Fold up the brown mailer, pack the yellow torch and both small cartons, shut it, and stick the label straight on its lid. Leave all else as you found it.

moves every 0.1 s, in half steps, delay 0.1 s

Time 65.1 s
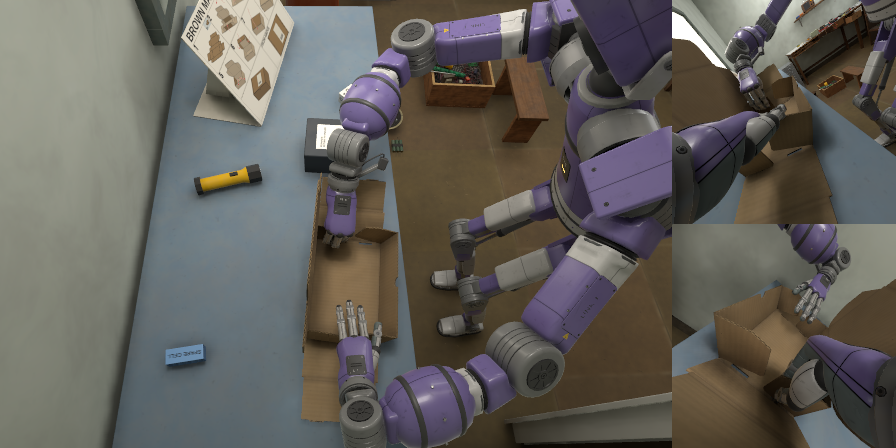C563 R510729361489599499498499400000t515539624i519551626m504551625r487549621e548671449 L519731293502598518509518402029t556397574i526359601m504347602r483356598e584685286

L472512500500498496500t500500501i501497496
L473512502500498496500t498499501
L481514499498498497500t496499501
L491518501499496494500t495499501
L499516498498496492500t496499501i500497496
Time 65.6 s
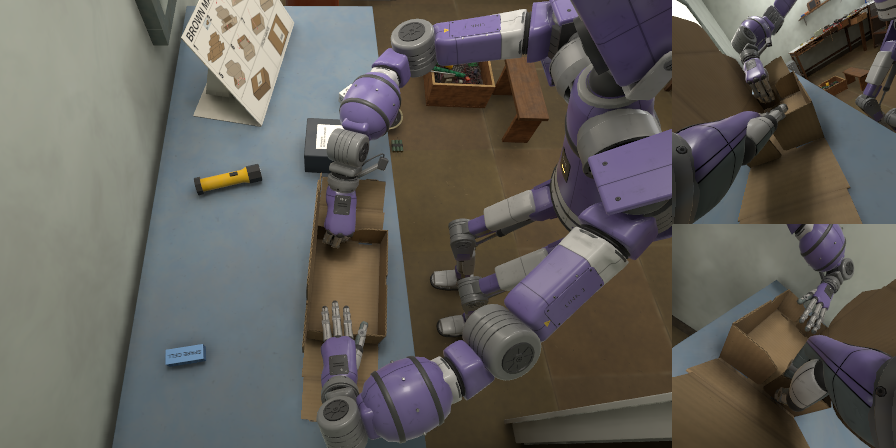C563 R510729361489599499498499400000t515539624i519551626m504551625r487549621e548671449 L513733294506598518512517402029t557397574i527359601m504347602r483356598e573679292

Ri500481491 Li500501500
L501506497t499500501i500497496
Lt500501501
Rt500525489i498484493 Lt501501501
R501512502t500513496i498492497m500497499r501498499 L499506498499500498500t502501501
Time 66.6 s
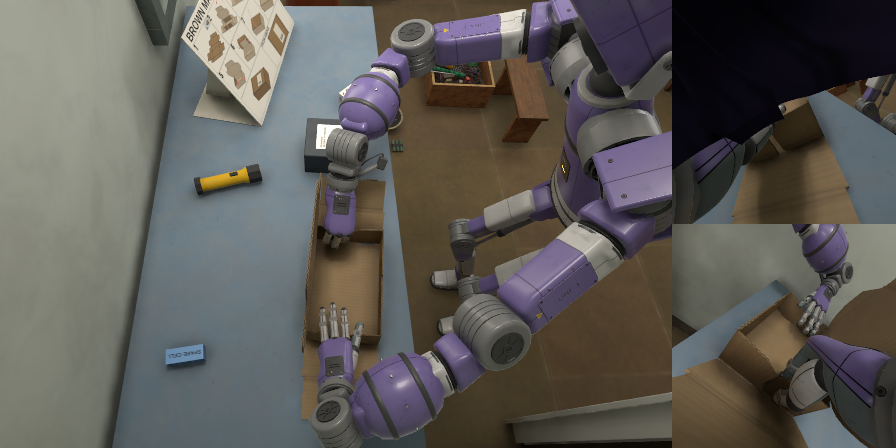C563 R510728361489599500498500400002t515536624i522553626m504552625r487550622e548671448 L513734294512598518514516402028t555396574i526360601m504347602r483353595e569676294

R499438498t500491500i500513500m500510500r500508499e491464508
R499414498t500486501i500515500m500514501r500513500e489450509 Lt502501501i500501500r500500501
R502400508500504500500t500483501i500517500m500518501r501516500e490444519 Lt499500501i501497496r500502502
R508398526501508497500t500483500i499516500m500518500r501517501e497446534 Lr500499498
R519422554500516496500t500483500i499517500m500517500r500518501e507458561 Lt501501502r500498498
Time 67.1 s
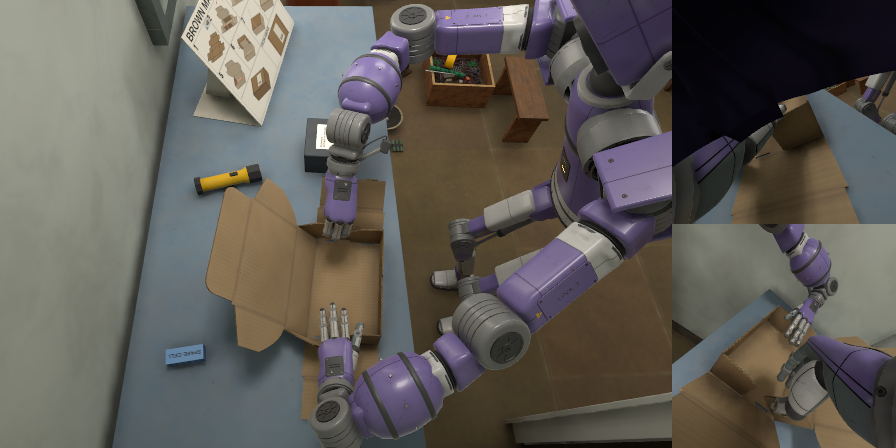C563 R509712361489599500497500400030t515523625i522569625m504567625r487564621e546661451 L513735294512598518515516402027t556396574i526361602m504347602r482356599e568675294

R526458582499524494500t500482500i500517500m500518500r500521500e522476591
R533486606498530492500t500482500i500517500m500518500r500518500e538490610 Lt500501502i500501500
R535498613497534490500t500489500r500515499e550494614 Lr500498497
R536500611498534492500t500496500 Lt502502502i500497496r500499498
R537504612499534491500 Lt503502502r501500500
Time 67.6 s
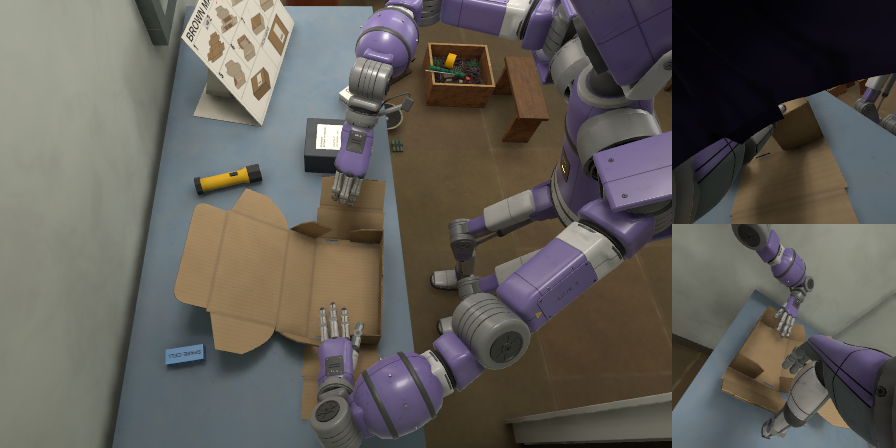C563 R517700382494600500476499403084t515496625i521595626m504595625r488593622e553655474 L513735294513598518515516402027t556396574i526362603m504347602r482354597e568676294

R530512596499528491500 Lr500501501
R523534572500522493500 Lt503502502
R515556538500514496500 Lr500501501
R506566510
R501556497
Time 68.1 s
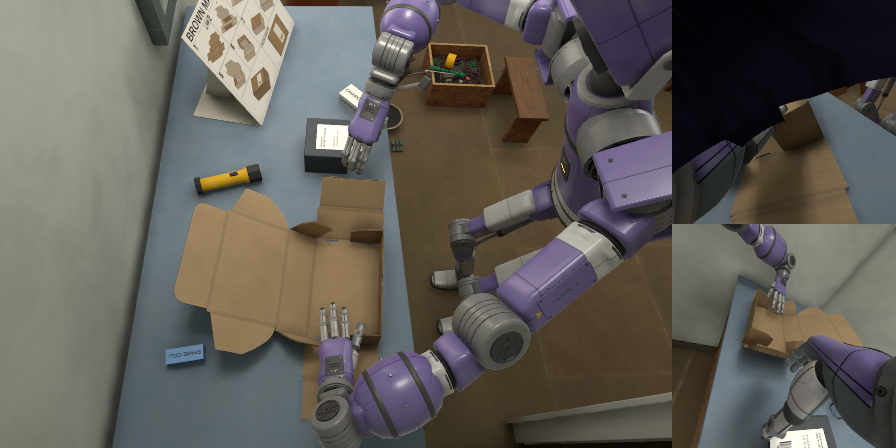C563 R525707403499600500454499411085t515497625i521596626m504597625r487597621e568657492 L514735294513598518515516402029t557397574i526360601m504347602r482355597e569676294

R500530496 Lt500502502
R497500488
R495478468500496500500
R494466450500492500500e464482465 Lt501501501
R495464447502492499500e464484461 Lt500501501
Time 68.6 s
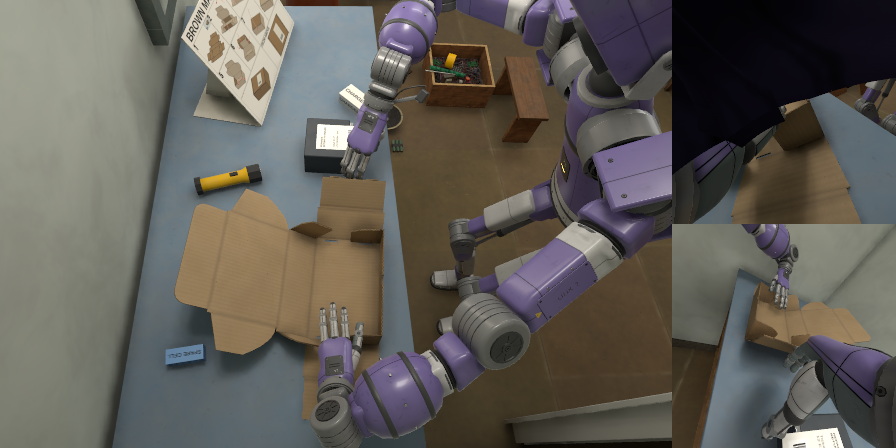C563 R524712400500600500455499411085t515497625i521596626m504597625r487597621e566660490 L514735294513598518515516402029t555397575i526360601m504347602r482355597e569676294

R492466447502490499500e464486458
R491470445500488500500e465490455 Lt500501502
R490476443498484501500e465490451 Lt501501501
R490478439500480500500 Lt501500501
R488484440498478501500
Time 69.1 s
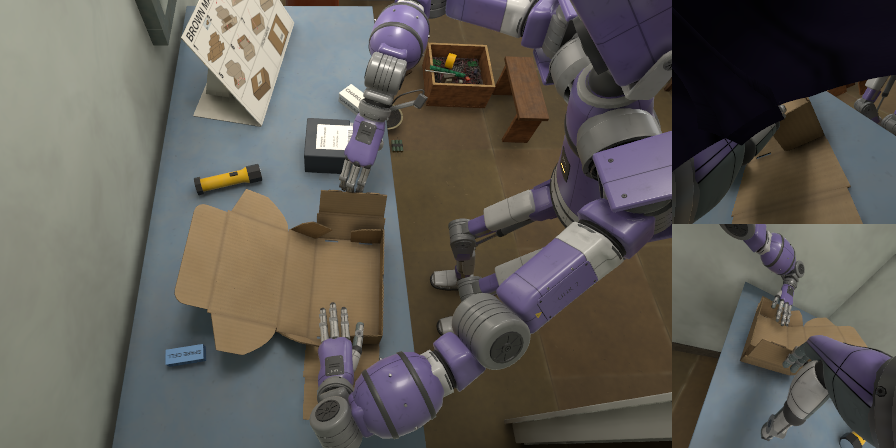C563 R522704387500600500464500407085t515497625i521596626m504597625r487597621e556656479 L514735294513598518515516402029t555397574i526360601m504347602r482355597e569676294

R487494438497476502500 Lt498500502
R484502440494474501500 Lt499501502
R485506442491472501500
R486514443491476501500m500501500
R490522446494484501500 Lt499500502
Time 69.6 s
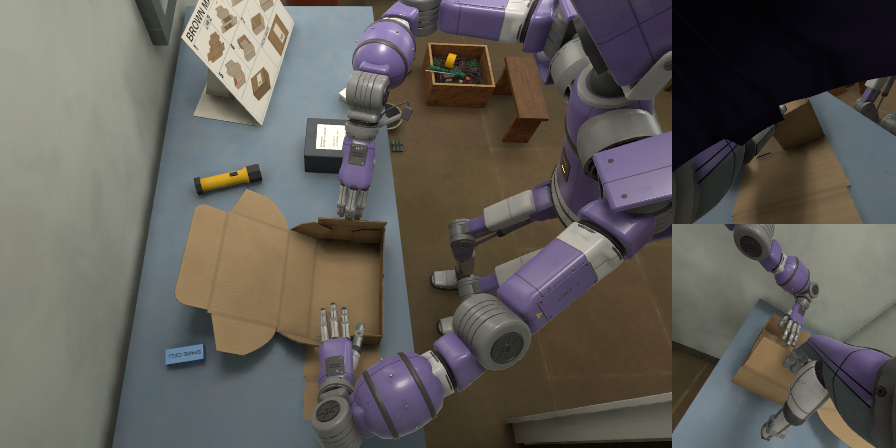C563 R519703371500600496486496401085t515497625i521596626m504596625r487597621e549658464 L514735294512598518515516402028t556396574i526360601m504347602r482355597e569676294

R494520457497492502500
R498512476498496501500i500504499
Lt499500501
Ri500505499 Lt498500502
Lt497500502
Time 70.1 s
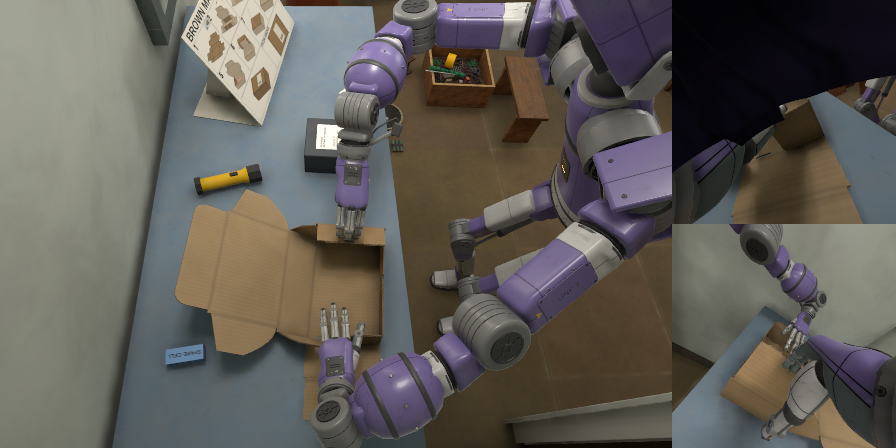C563 R517706362500600493494493400084t515497625i521595626m504597625r487597621e547662456 L514735294512598518515516402029t557396574i526360601m504347602r482355597e569676294

R500498500512502500500t500503500i500497500m500495500r500494500 Lt498500502
R502488499534506499500e482448457
R502478499551506496500i500495500m500495500r500494500e476428431
R499474498555504496500t500503500i500496500m500495500r500494500e481428414 Lt499501501
R496462500541502499500i500496500m500495500r500494500 Lt498500501
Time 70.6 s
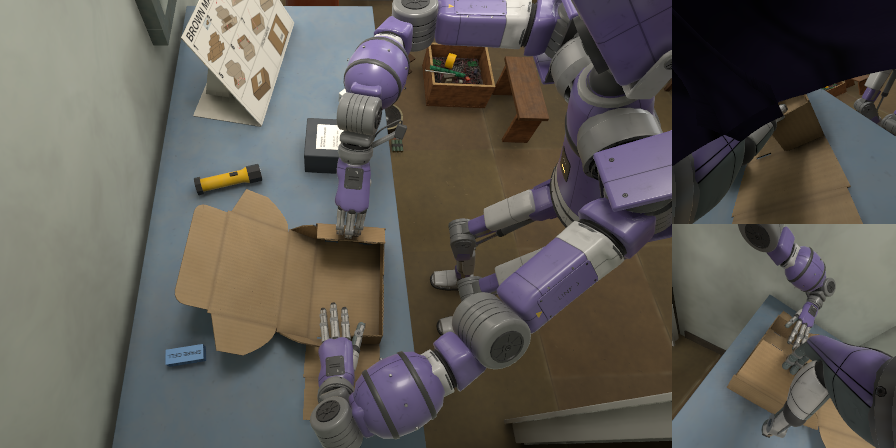C563 R517703363501599513491513401078t515500625i521592626m504592625r488591621e545653449 L514735294512598518514516402029t557397575i526359601m504347602r482355597e569676294

R491432501523500503500t500503500i500496500m500495500r500494500 Lt498500502
R469442502497496511500i500496500m500495500r500495500 Lt497500502
R436480498474492527500t500502499i500496500m500495500r500495500 Lt497500502
R416536498460490535500t500502499i500496500m500495500r500495500 Lt499501502
R414568499458490536500t500503500i500495500m500495500r500495500e508568551 Lt497500502
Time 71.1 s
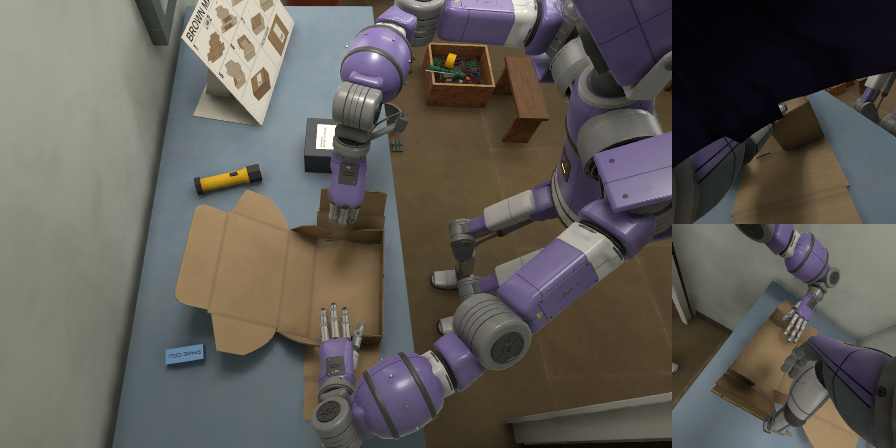C563 R508694363489597520491519402065t515504624i521585626m504583625r488582621e544648446 L514735294512598518514516402028t556396574i526359601m504347602r482355597e569676294

R439586498468492525500t500506500i500495500m500495500r500495500e510568533
R468596497483496514500t500506500i500495500m500495500r500495500 Li500501500
R490596499t500505500i500495500m500495500r500495500 L499502498498500504500i500497496
R499578498t500505500i500495500m500495500r500495500 L497494499499502510500
R500552500t500505500i500495500m500495500r500495500 L502486499501504513500
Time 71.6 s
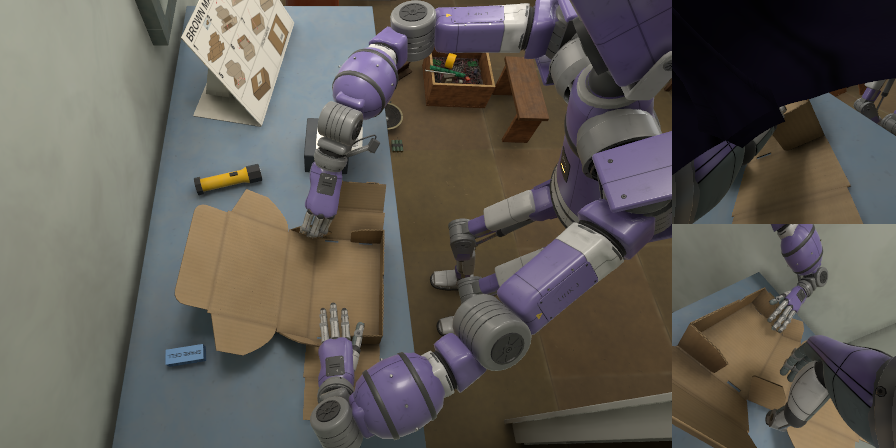C563 R497714363474597502494500400052t515510624i521578626m504576625r488575621e546661449 L514735294512598517514516402027t556396575i526361603m504347602r482355597e569677294

R500526500t500505500i500494500m500495500r500495500 L514484496500502512500t498500501
Rt500505500i500495500m500495500r500496500 L526484497501502509500i501497496
Rt500505500i500494500m500495500r500496500 L535488496500502507500t500500499
Rt500505500i500494500m500495500r500496500 L538488499502506511500t502500499i500501500e564522467
Rt500505500i500494500m500495500r500496500 L540488502502508520500t502500499i500497496e572520465
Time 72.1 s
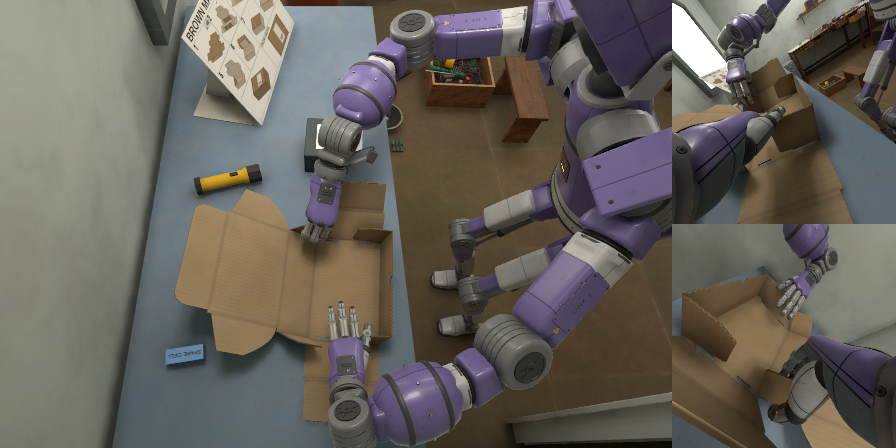C563 R497720362474597501494500400036t515518624i521570626m504568625r488567621e546665449 L517731293503598517511517402028t553396575i526359601m504347602r482355597e581684287

Rt500505500i500494500m500495500r500496500 L534476503500508521500
Rt500505500i500494500m500495500r500496500 L520458502t502501500
Rt500505500i500494500m500495500r500496500 L501436509496496500500
Rt500505500i500494500m500495500r500496500 L481418520487484494500t501500500
Rt499505500i500494500m500495500r500496500 L470408529480474489500i500501500
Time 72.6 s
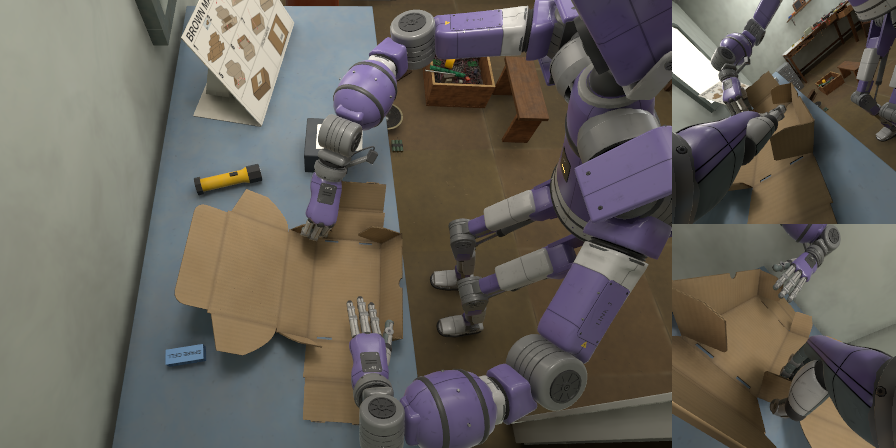C563 R497720362474597501494500400020t516525624i521560626m504560625r488561621e547665449 L523722294493598516506517402028t555396574i526359601m504347602r482355597e593685280

Rt499506500i500494500m500495500r500495500 L470406531476470486500i501497496
Rt500506500i500494500m500494500r500495500 L476426526482476489500
Rt500506500r500495500 L487464514493488495500t501500500
Rt500506500r500496500
Rt500506500r500497500 L500500500500500500500t499500500
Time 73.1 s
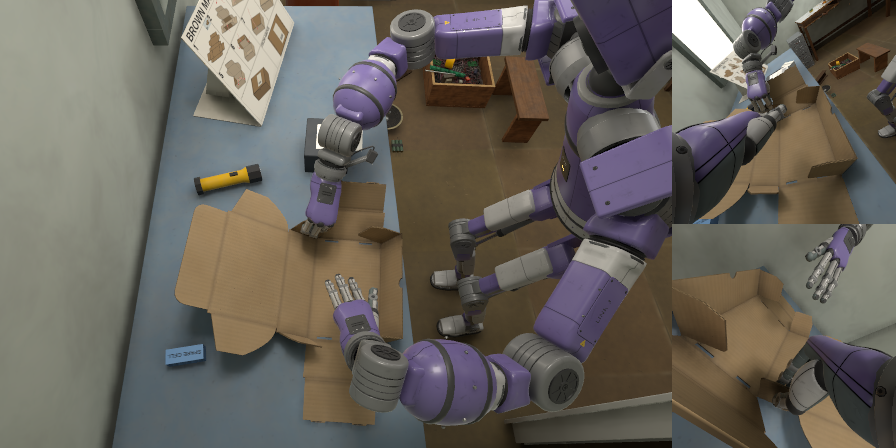C563 R497720363474597501494500400004t515533625i521552626m504552626r488554622e547665449 L517703299500600500525500403028t556396574i527359600m504347602r482355597e588679280

Rt500505498i500495498m500498498r500496500 Lt497499500i500501500
Rt502515494i499488495m500494497r500495500 Li500497496
Rt503524489i498483492m501491495r501496498 Lt499499500
Rt503528487i498484492r501495498
Rt503527488i498484492 Li500497496
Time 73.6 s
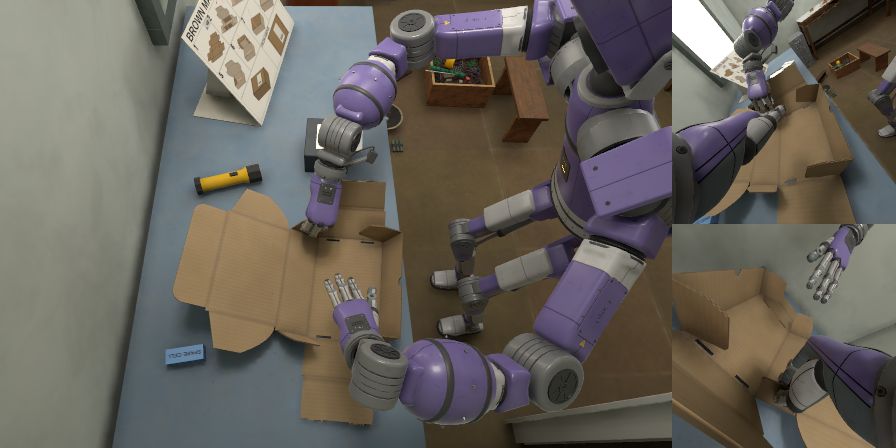C563 R497720363474597501494500400000t515536624i521549625m504550625r487549622e547665449 L517703299500600500525500403028t555396574i526360601m504347602r482355597e588679280

Rr500497498 Li500501500
Ri497483492r501496498 Li500497496
Lt501500500
hold
hold
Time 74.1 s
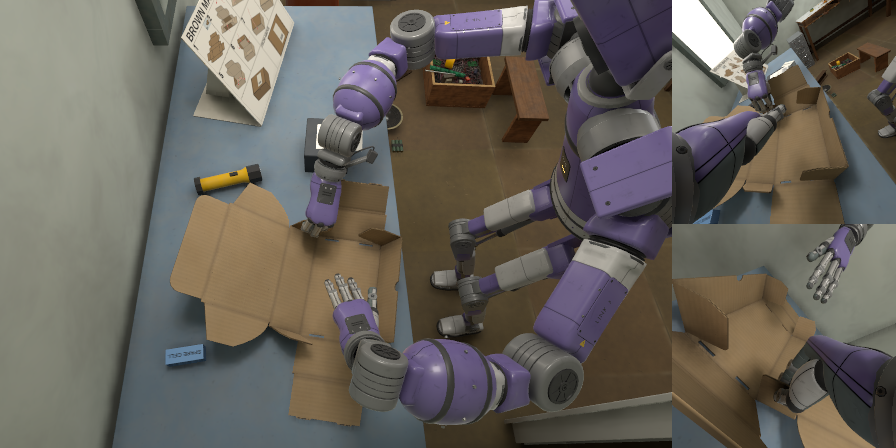C563 R497720363474597501494500400000t516537624i521550625m505549624r488548621e547665449 L517703299500600500525500403028t555396574i526360601m504347602r482355597e588679280

Li500501500
R503500501 Lt499500500i501497497
hold
R500500500
hold
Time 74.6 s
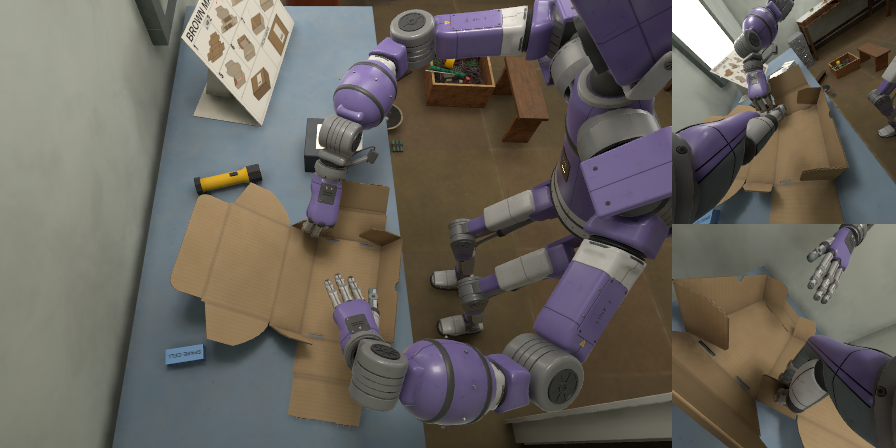C563 R497720363474597501494500400000t516537624i521550625m505549624r488548621e547665449 L517703299500600500525500403029t555396574i527358599m504347602r482355597e588679280

Lt510507504i499504504m500502502
Lt523532520i497515514m500510509r501506506
Lt514562538i495527521m500524517r502512511
Lt480585545i496527517m500536519r504530520
Rm499494497 Lt446582531i497519510m500533513r504525516
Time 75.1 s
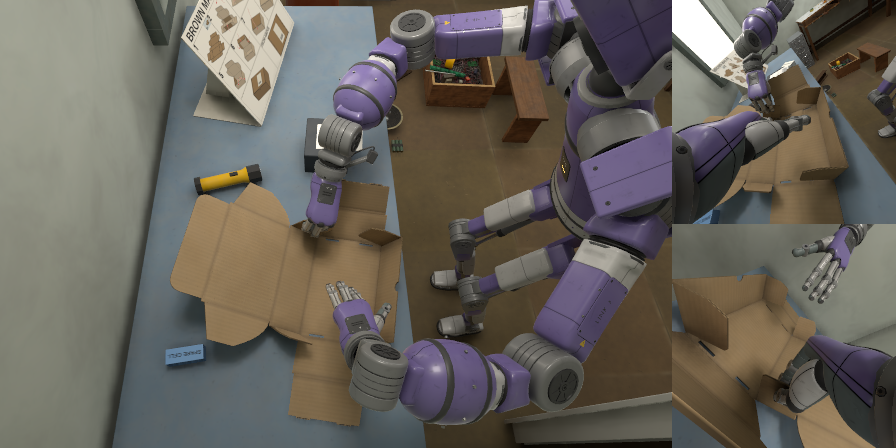C563 R497720363474597501494500400000t516537624i521550625m505549624r488548621e547665449 L517703299500600500525500403052t576439603i523380617m504365616r484364606e588679280

Lt450556512i499509504m500521506
Lt467528499m500510501r501512505
Lt487513497
R501500502 L499502498501500502500t492499500i500503501m500504500r500508502
R503500512500496500500 L491514496504494511500t496493500i500505501m499506500r500506500
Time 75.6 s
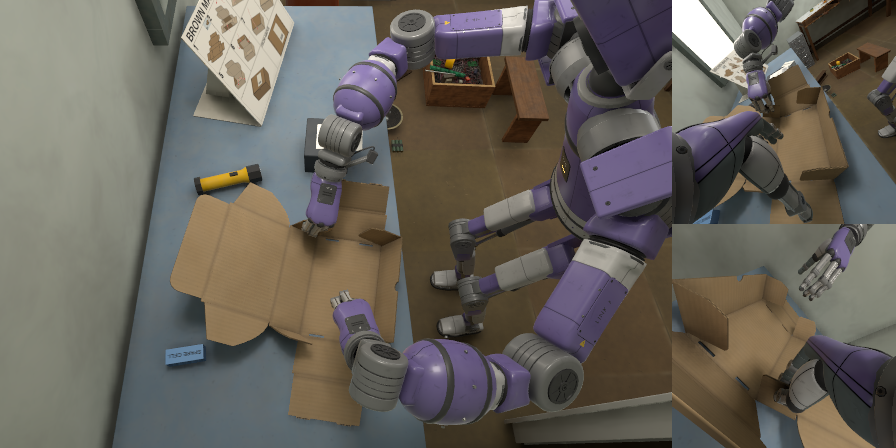C563 R497720362474597501494500400000t516537624i521550625m503549624r488548621e547665449 L517703299500600500525500403096t518511624i521394624m505394625r487393622e588679280

R503500526500494500500 L482528492507488524500m499506500
R505500536500490500500 L476536491508486530500i500506500m500506500r500504500
R506500543500488500500 L476536491509486532500t500497501i500504501m500502501r500505500
R506498543500488500500 L477536492511484531500t500501500i500503500m500503500
R506498543500488500500 L476536491510484529500m500502500
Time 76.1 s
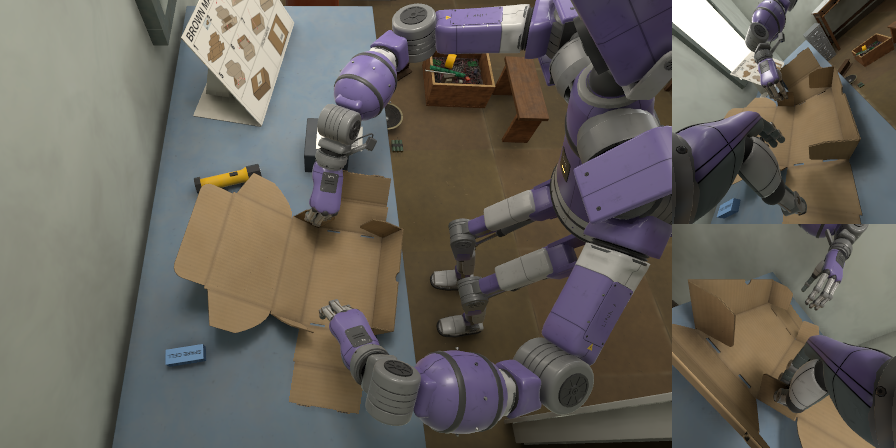C563 R498720370474596499502500400000t516537624i521550626m503549624r488547621e548666455 L511710298478597506534513407086t515502625i521402626m504401625r487401622e595685279

R508500537500490500500 L476536491508486530500
R505500529502492499500t502526488i498481491m501496498e504494523 L477534492507486528500
R503500517502494499500 L485524495505490520500
hold
R501500502
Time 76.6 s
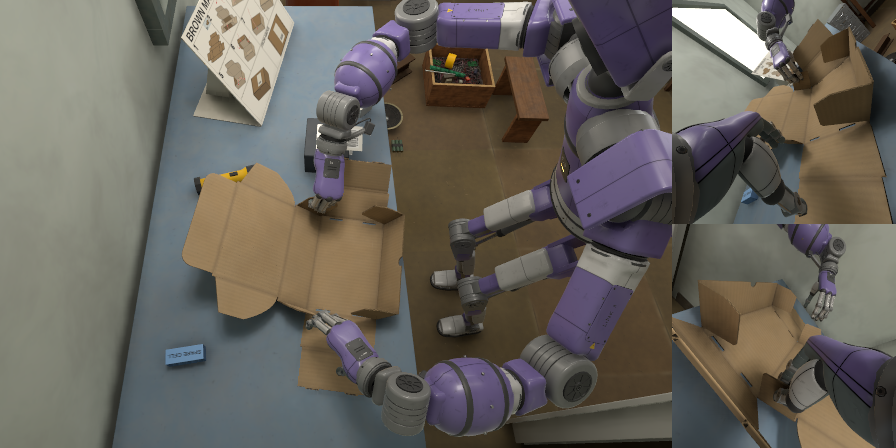C563 R500720377474597498509500400000t516537624i522550626m504549624r488546621e550665462 L505718296457590509540527412086t515503624i521403625m504403625r487402622e603695283

hold
R500500500 L497502499498500497500
L479512496494500485500
L458524492487500470500
L446530490483500463500
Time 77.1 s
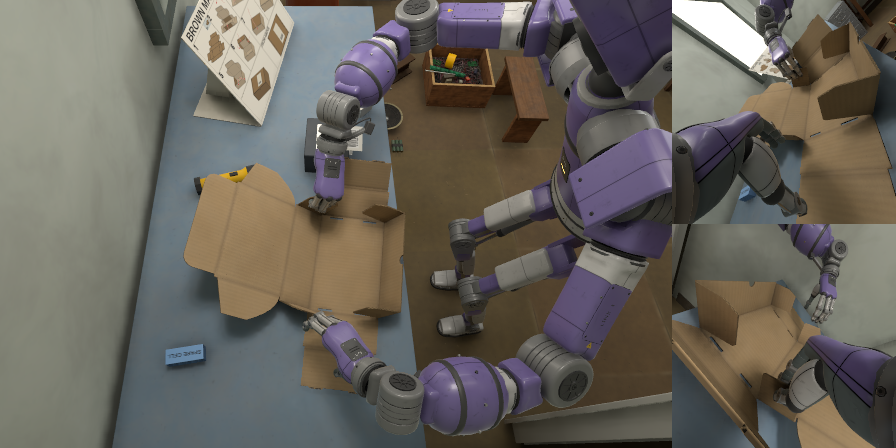C563 R500720377474597498509500400000t516537624i522550626m504549624r488547621e550666462 L503719295463593506541522412086t516503624i521403625m504403625r487402622e600693283

L446532490482500464500
Rt500526488i497480490r500499500 L448534491482500464500
L453538490483500466500
L471542494490500478500
L494544497495500491500
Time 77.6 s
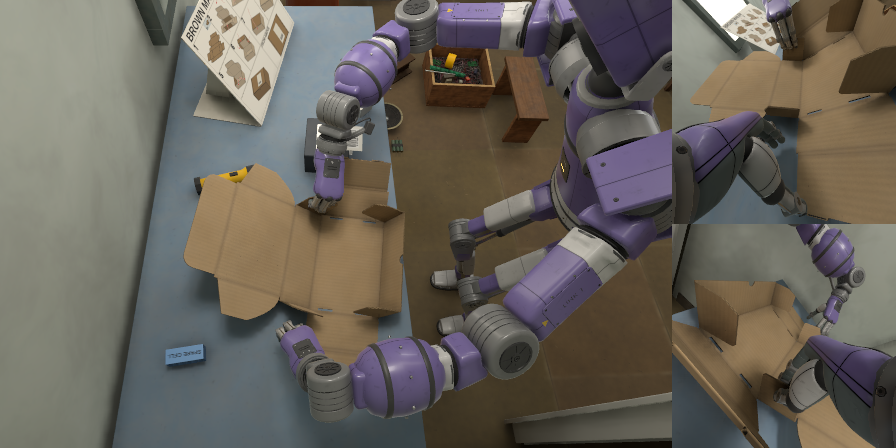C563 R500720377474597498509500400000t516537624i521550626m504549624r488547621e550665462 L491729293493599492543495410086t515503624i521403625m504403625r487402622e574681292

L516530495497498499500
L528512496498494501500
L537502497500492500500
L541502499500488500500
L541502499500486500500
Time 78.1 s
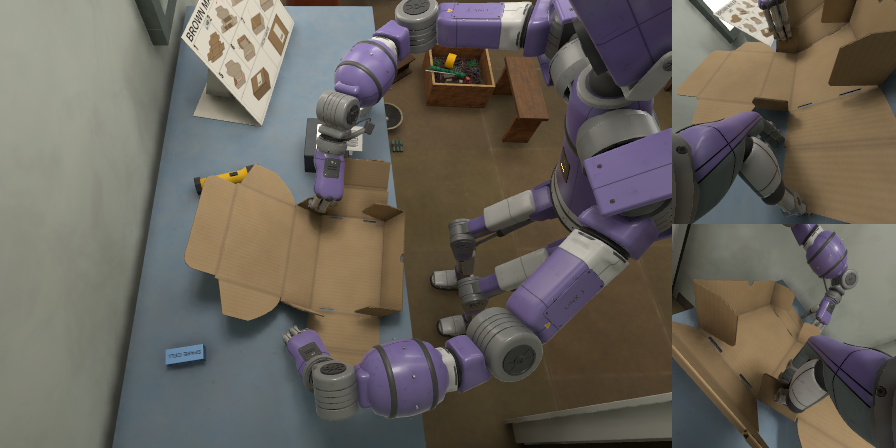C563 R500720377474597498509500400000t516537624i521550626m504549624r488547621e550665462 L497734292495599490547494412086t515503624i521402625m504403625r487402622e577684291

L542502501500486500500
L543502503499486498500i501502501
Rt501526489r500497498 L539498503500488500500
L524480502503494505500
L508462502506502510500
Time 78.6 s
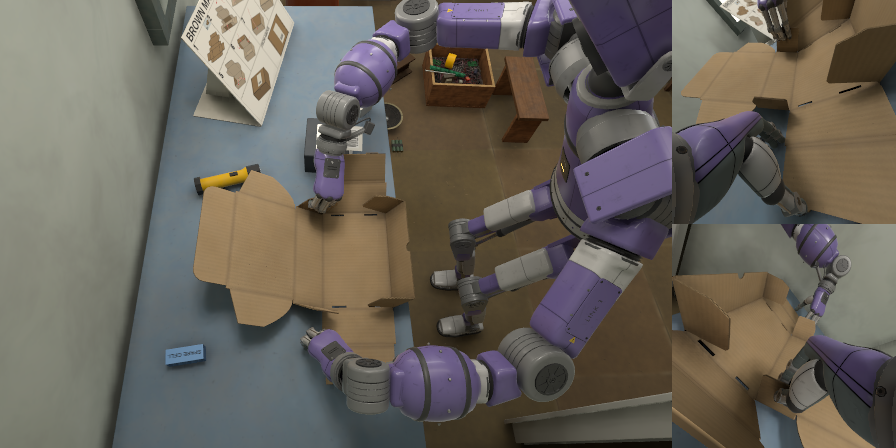C563 R500720377474597498509500400000t515537624i521549625m504549625r487548622e550666462 L507733292495599489557494418086t515503624i521403626m504403625r487402622e591689284

L502464503508506521500
L506482506510510529500i499499499
L510494506513510534500
L510496506513510534500
L511498507513510534500
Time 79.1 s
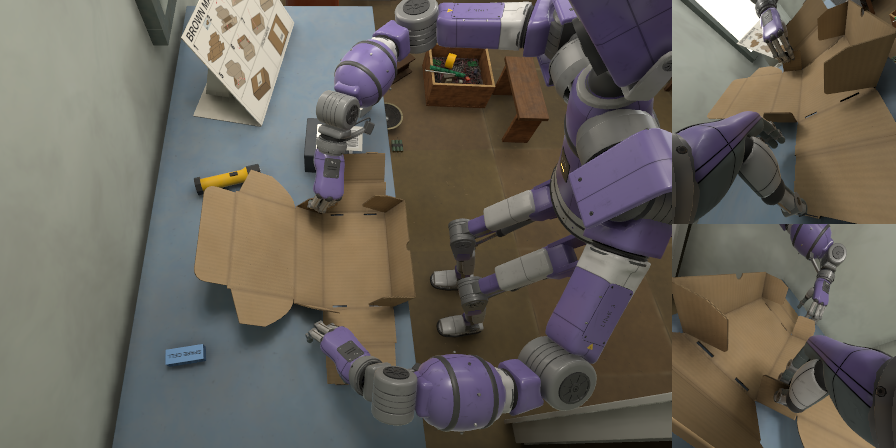C563 R500720377474597498509500400000t515537624i521549625m504549625r487548621e550665462 L508727293473596499551513415086t515503624i521403625m504403625r487402622e600692281

L510498506510510533500
L506500503506506522500
hold
hold
hold
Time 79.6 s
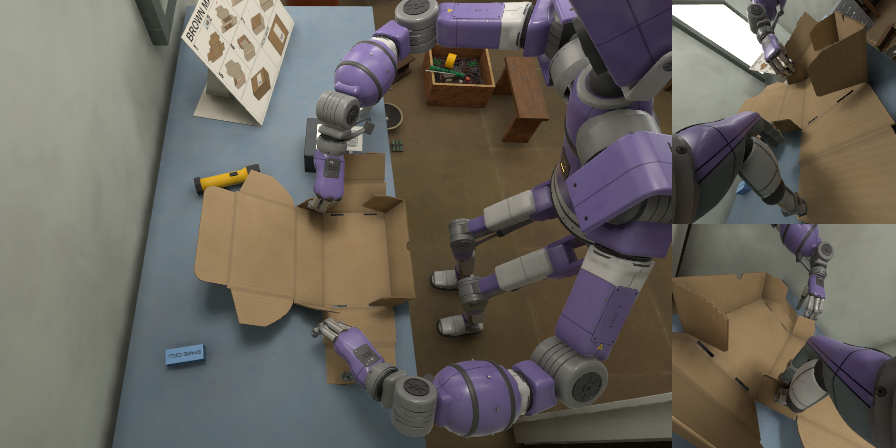C563 R500720377474597498509500400000t515537624i521549625m504549625r487548621e550665462 L509726295455589506542527414086t515504624i521403625m504403625r487402622e608697283

L497500518501504497500
L496498537501506497500e493496500
L498490552496506500500e500498500
L505484557489504502500
L504486562488504503500
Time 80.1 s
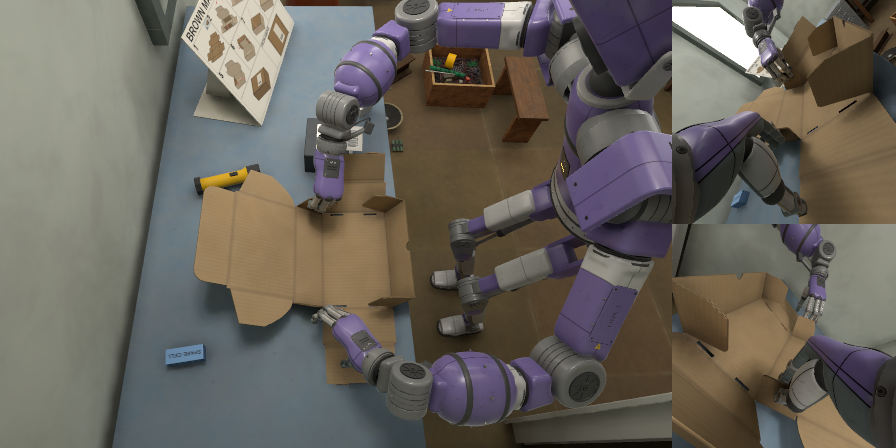C563 R500720377474597498509500400000t515537624i521549625m504549625r487548621e550665462 L508725302456590506540525412086t515504624i521403625m504403625r487402622e608697283

L499492565484504505500
L490504566482504506500
Rt501526488i498481491m501496498r501495498 L481514564477502504500
L474526554475502501500
L469530543477500497500
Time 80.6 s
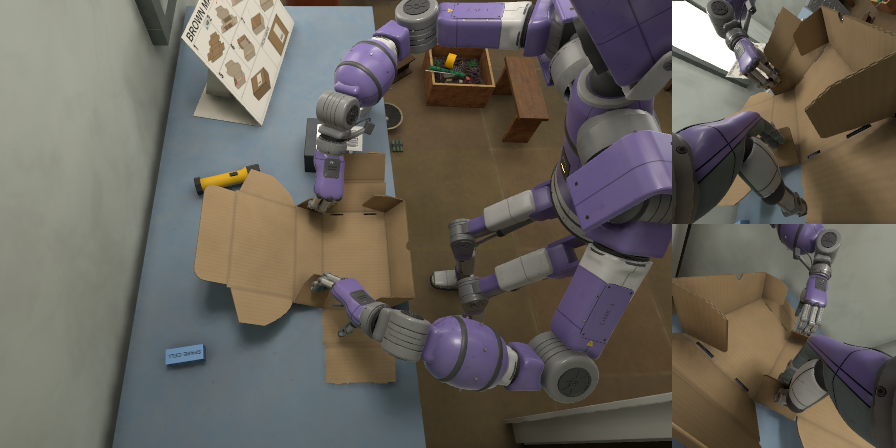C563 R500720377474597498509500400000t515537624i521550625m504549625r487548621e550665462 L506725318453588492537511408085t515504624i520404625m504403625r487402622e606698285

L477522525485500497500i501500501
hold
L500502500
hold
hold
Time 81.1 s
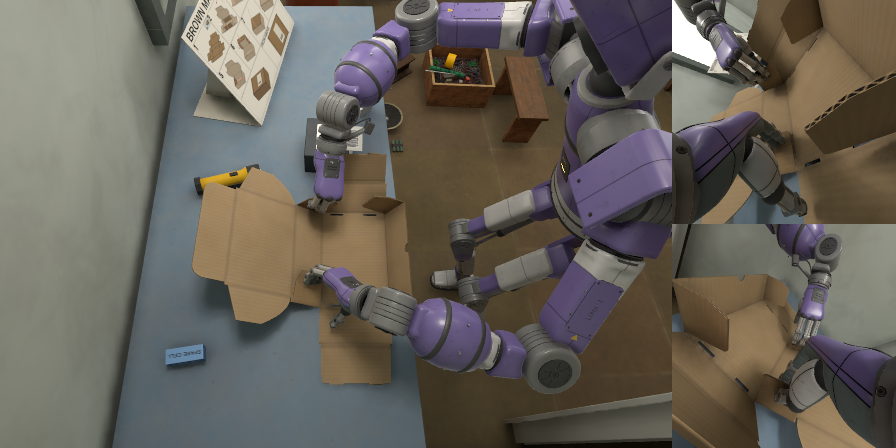C563 R500720377474597498509500400000t515537624i520550625m505549625r487547621e550665462 L503729322454588484537502407085t515504624i521403626m504403625r487402622e600700289

Rm500497499r502495497
L497502502i500500499
L489506504500504500500i500499499
L495496499503504501500
Rr500496498 L517474486514504504500
L535454468523500503500
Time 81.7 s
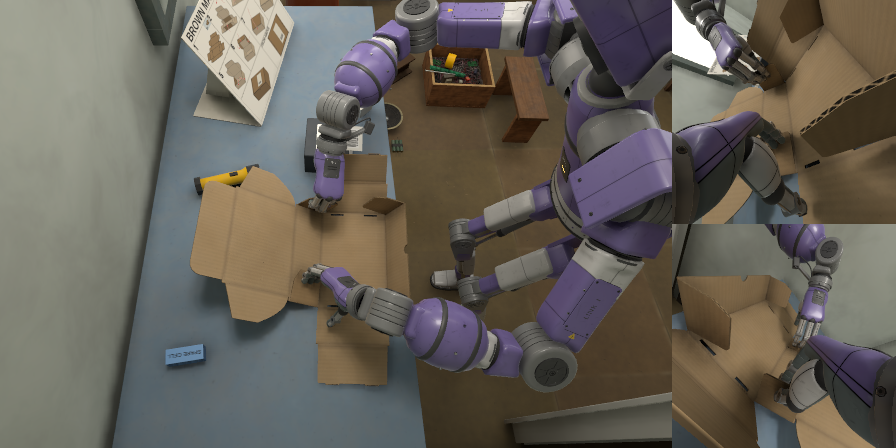C563 R500720378474597498509500400000t515538624i520550626m504549625r488547621e550665462 L501729323454588486535503406085t515504624i521403625m504404625r487402622e599700289

L539444452526500501500
L530440464522492494500
L518436499515478489500
L507440544507462484500e485496502
L502452580502450480500e460512523
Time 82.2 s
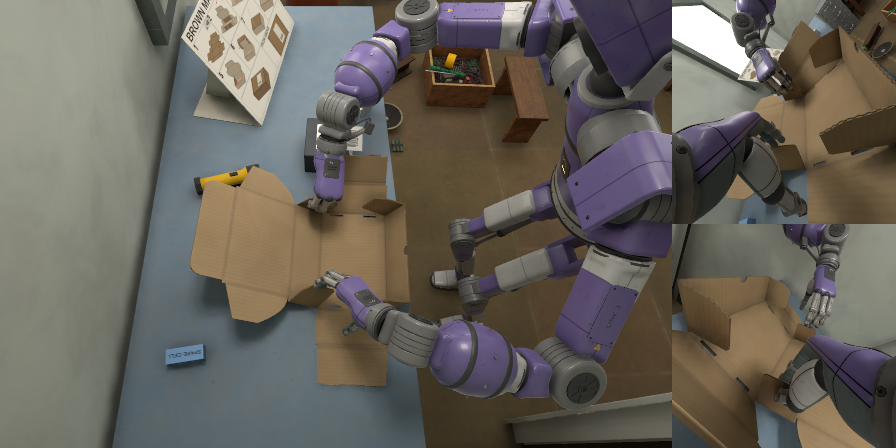C563 R500720377474597498509500400000t515538624i520550626m504549625r487547621e550665462 L509715316456590499541519411086t515504624i521403625m504403625r487402622e607695282

L501468598501444478500e441524546
L504478599504440479500e432530562
L509496592510438481500
L514518577514440480500
L520534571518440483500
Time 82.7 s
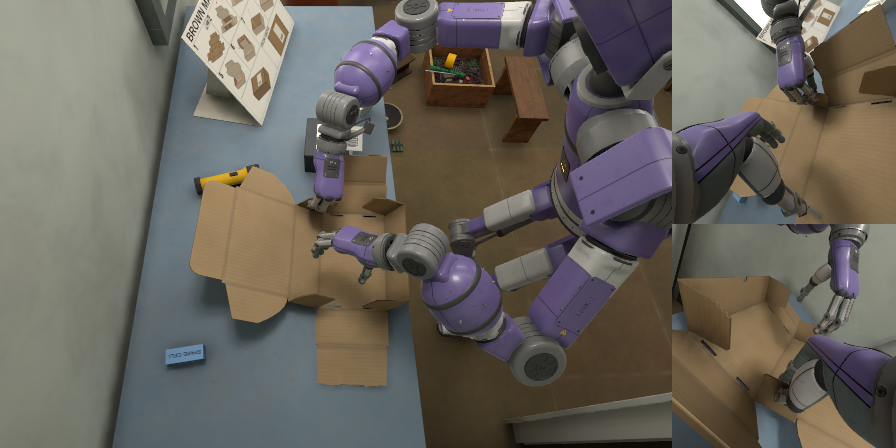C563 R500720378474597498509500400000t515538624i520550626m504549625r487547621e550665462 L511708338477596486580510441086t515504624i521403625m504403625r487402622e594701294

L523544563519442485500
L525554559522442485500
L525560555520446486500
L520562542515458489500
Rt500525489i498480490r501496498 L511564524508476493500
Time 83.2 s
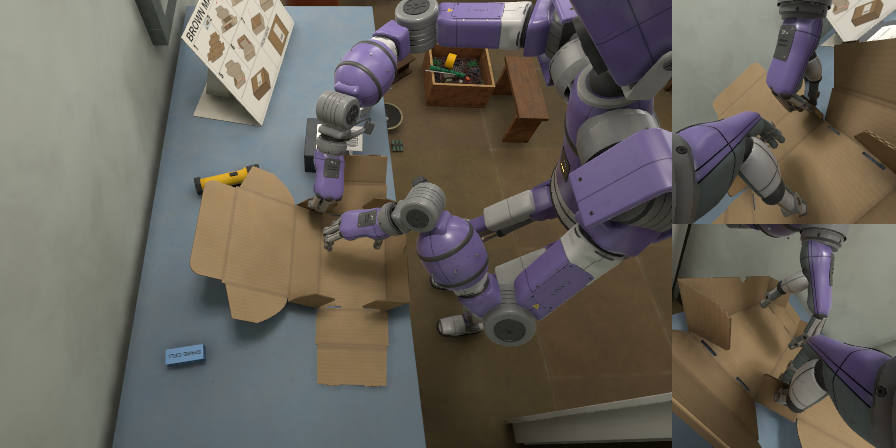C563 R500720377474597498509500400000t515538624i520550626m504549625r487547621e550665462 L518720354497600496599503490086t515504624i521403625m504403625r487402622e593712313

L504558507
L500546500
L500536500
L500534500
R510504506500506500500 L502528499
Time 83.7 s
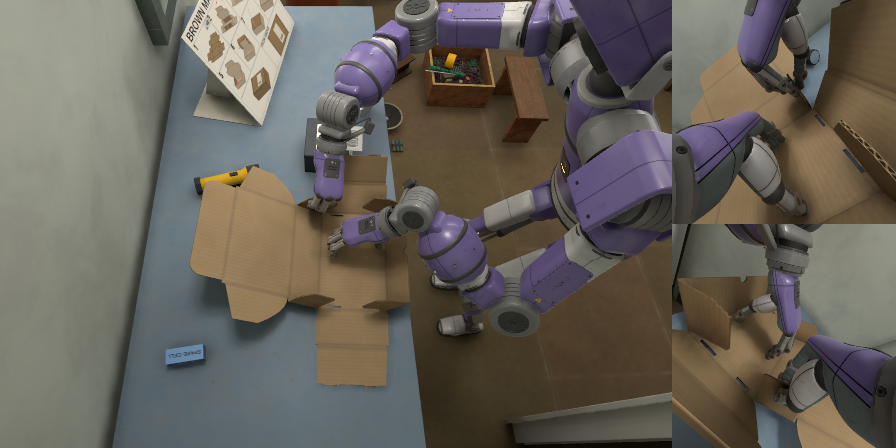C563 R500720377474597498509500400000t515537624i522550626m504549625r487547621e550665462 L520733358500600500600500501086t515504624i521403625m504403625r487402622e599716317

R530506513500514500500
R547514514499516498500
R553524508 Lt499498501m500498502
R550534503 Lm500497502
R541542504502502492500t505527489i497483492r502493496
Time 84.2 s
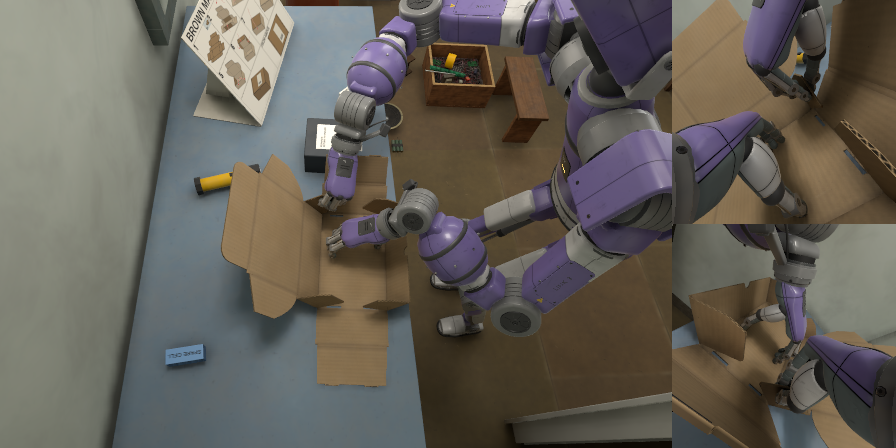C563 R507722379473596499501499400000t512536624i522548625m504550625r487549622e553666468 L519734358499600500600501501086t515505624i521403625m504405624r487402622e600716317

R525544504502502483500 Lt499498501
R507540505502500471500t508526489m500496498
R498530504502500471500 Lt499498500m500497501
Rt509527489r501494497e494502485
L502526499
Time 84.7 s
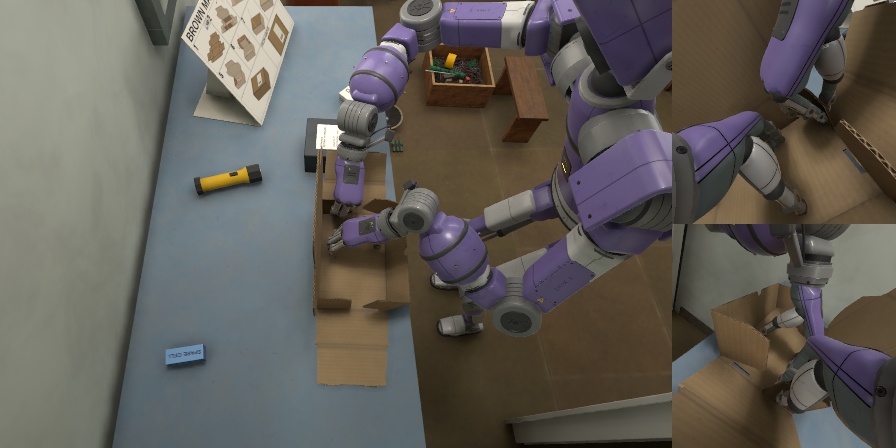C563 R513728379486599499501499400000t511536624i522548625m504550625r487550621e553669467 L520734358499600500600501501085t515503625i521403625m504404625r487402622e600716317

Lt499499500m501497502
hold
R499516505t510527488r502495498
R498508504 Lm501496501
R498504504
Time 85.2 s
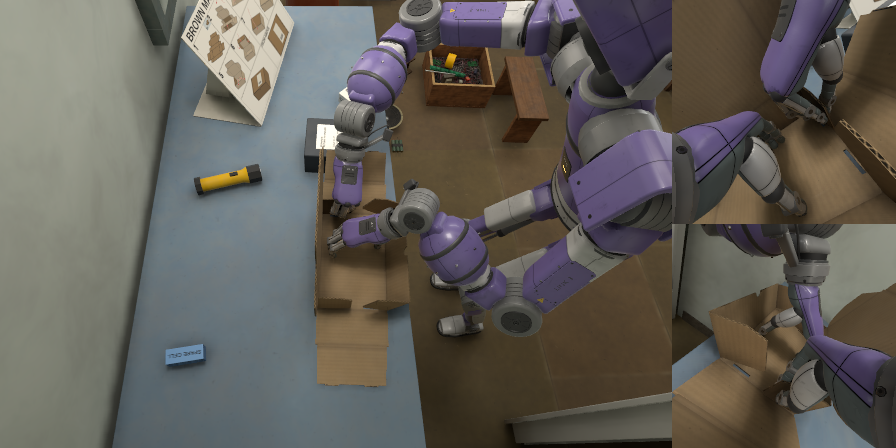C563 R513728379487599499501499400000t511536624i522548625m504550625r487550621e553668466 L519734358498600500600502501085t515504624i521403625m504404625r487402622e600716317

R498504501 Lt499498500m501495501
R499508498
R500516500 Lm501494501
R499518503t511527488r500495497 L503506498t499497500
R499516503 L502472499
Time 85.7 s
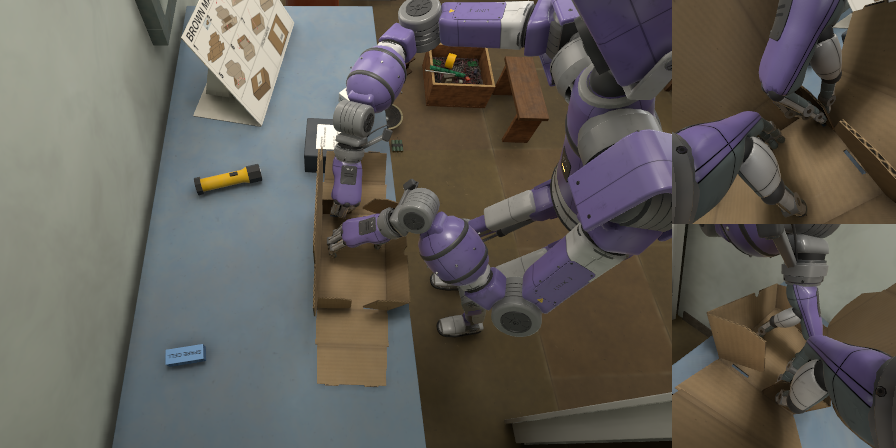C563 R513728379488599500501500400000t512536624i522548625m504550625r488550621e552668466 L519734358498600500600502501086t515504624i521403625m504404625r487402622e600716317

L502436492502506499500t500499500
Ri497482491r501497498 L507414480504512502500t500501500m499502499
L521424456508524507500t501502500m499504499
L533442430511540512500
Rt511527488r500498499 L544460412513550515500
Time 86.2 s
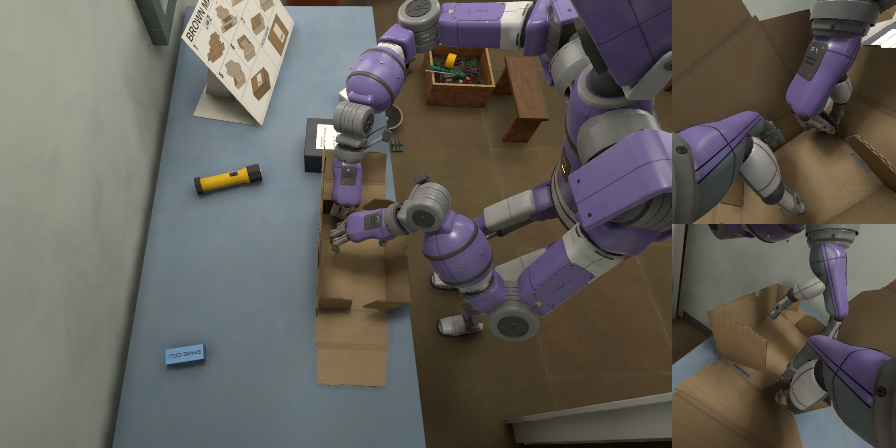C563 R513729379488599499501499400000t513537624i521548625m504550625r488550620e552669466 L522719354497600503600503492085t515502624i521403625m504401625r487402622e597714312

L546468404516556516500
L541476412516556516500
L534480416517556518500e581458432
L525486428517554518500e554468457
L515492438516554516500e523478475
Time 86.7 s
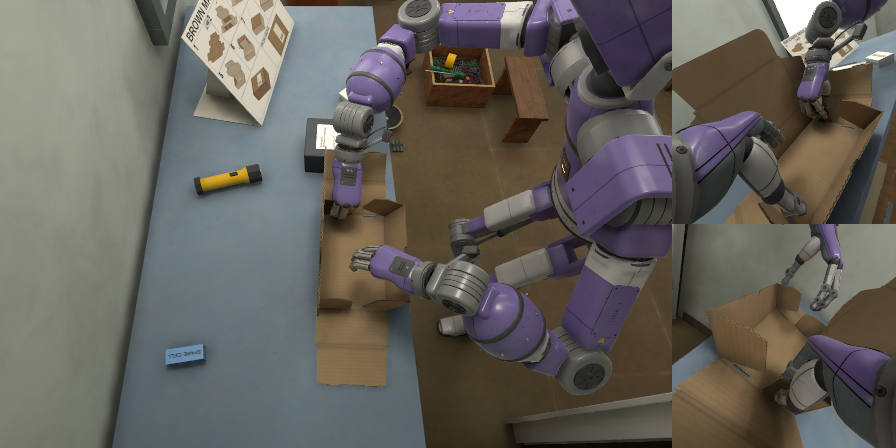C563 R513729378488599499501499400000t514537624i521549625m504550625r488550620e553669466 L532711331487597519584521449086t515503624i521403625m504403625r487402622e618704288

L506498450514554517500e495486487
L496502461515556519500e470492496
L490506471517556518500e450496501
L484510479516556516500
Rt512527488 L479514484514554517500
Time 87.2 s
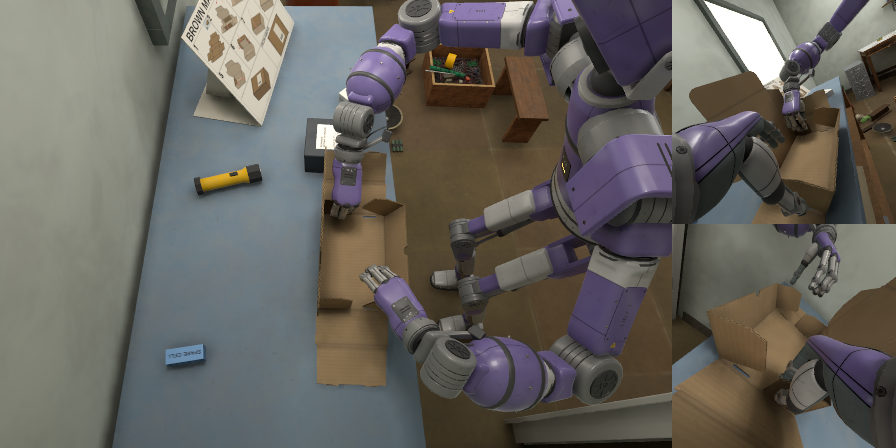C563 R513729379488599499501499400000t514537624i521549625m504550625r488550620e553669466 L533710320487591540546541422086t515503624i521403625m504403625r487402622e616701285

L477514483514554520500
L481512488511544515500
L490506494506522506500
hold
hold
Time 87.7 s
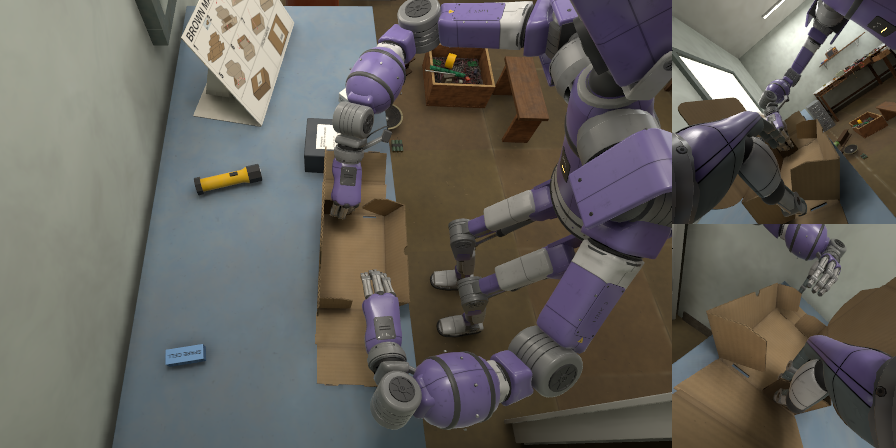C563 R513729379488599499501499400000t515537624i521549625m504550625r488550620e553669466 L529712317494584554508554416086t515503624i521403625m504403625r487402622e599698287

hold
Ri497481490m500495498r500499500
hold
L497502499
hold
L497502499
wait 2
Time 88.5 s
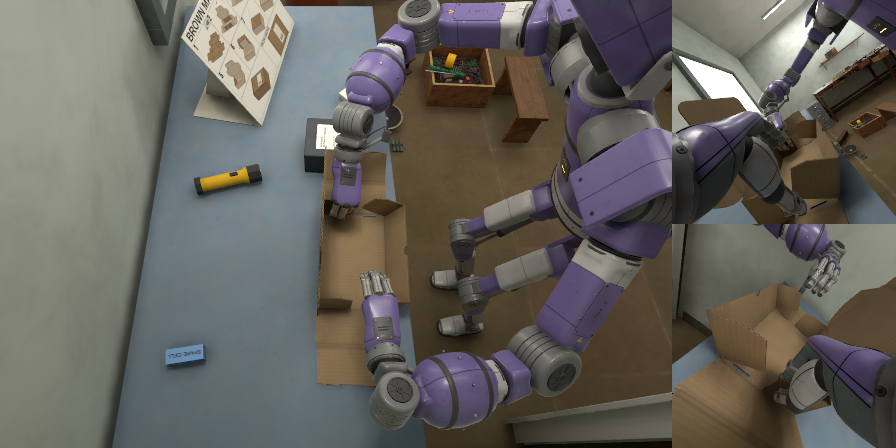C563 R513729379488599499501499400000t515537624i522549625m504550625r488551620e553669466 L529712317494584554508554416086t515503624i521403625m504403625r487402622e599697287

hold
Lt516491502i500492498m500497500
Lt546464495i502481494m500486499r499491499
Lt557437478i504464481m500464492r498480496
Lt536420459i505465477m500455482r497465485
Lt497426455r497469483
Ri497480490m501494497 Lt481454471m501482487
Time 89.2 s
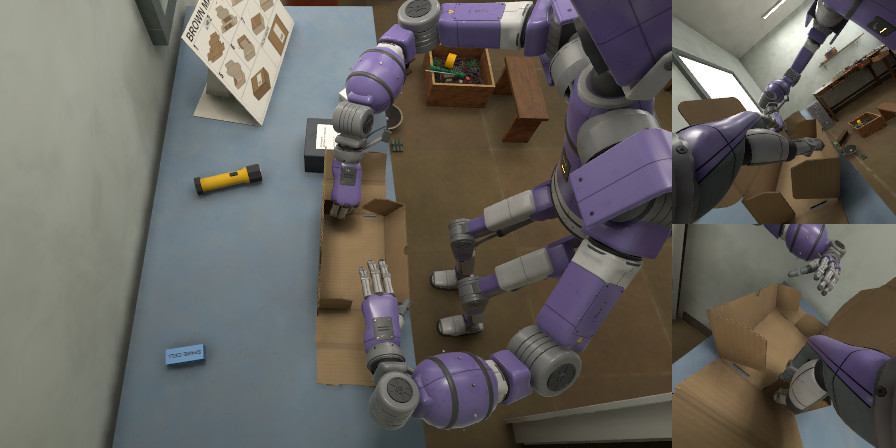C563 R513729379488599499501499400000t515537624i522549625m504550625r488551620e553669466 L529712317494584554508554416061t577444605i525368608m504367618r485380617e599697287

Lt486481488i501496495m501491492r498490491
Lt490494498i500497496m500494494r499493493
L500508500m500497497
L499544498t496498499i500499499r500497497
L498578497499498498500
